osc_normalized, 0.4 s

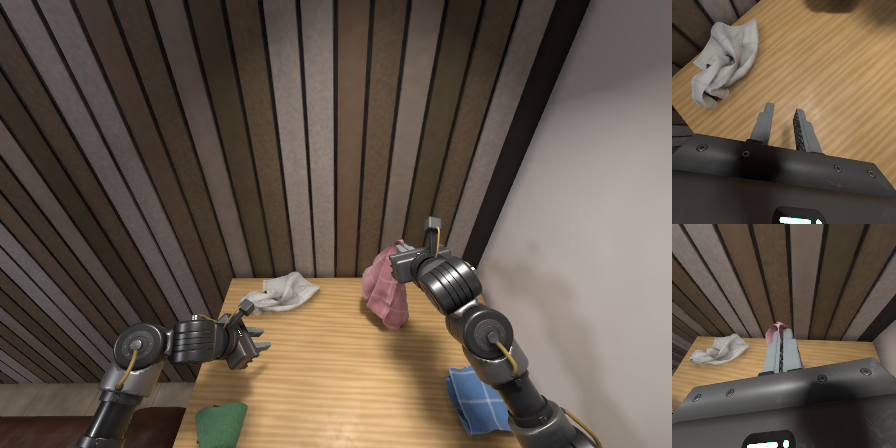R 632 -154 1146, 88 14 -45, 21 -97 11, 2. L 533 182 939, 49 -39 -78, -79 -57 -21, 28. Base. Head 0 38. Camera 136 0 1610, 79 0 -62, 0 -100 0

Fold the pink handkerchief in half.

[-0.059, 0.311, 0.206, 0.062, -0.045, 0.110, 1.00, 0.000, 0.000, 0.000, 0.000, 0.000, 0.000, 0.49, 0.000, 0.000, 0.000, 0.000, 0.000]
